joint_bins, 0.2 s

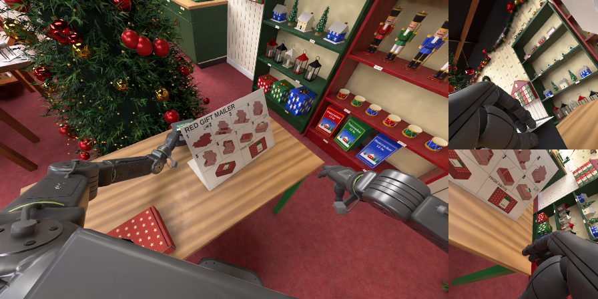R joints 32 67 -46 138 39 -74 36, 421 -226 218, 6 -19 -98, 91 41 -2, 79, tips 13 -6 104, 18 85 105, 3 85 105, -11 85 102, -23 85 87. L joints 40 50 -86 59 79 46 12, 610 343 80, 76 -31 -57, -61 -5 -79, 5, tips 12 -28 105, 20 -44 106, 5 -49 106, -8 -34 56, -18 -33 50. Torso joints 799. Base. Head 15 52. Camera 126 20 683, 60 16 -78, 26 -97 0

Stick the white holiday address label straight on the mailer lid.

128 128 128 128 128 128 128 252 128 128 128 128 128 128 128 128 128 128 128 128 128 128 128 128 128 128 128 128 128 128 0 130 108 119 126 135 124 127 138 123 128 128 126 128 128 127 128 128 128 128 128 128
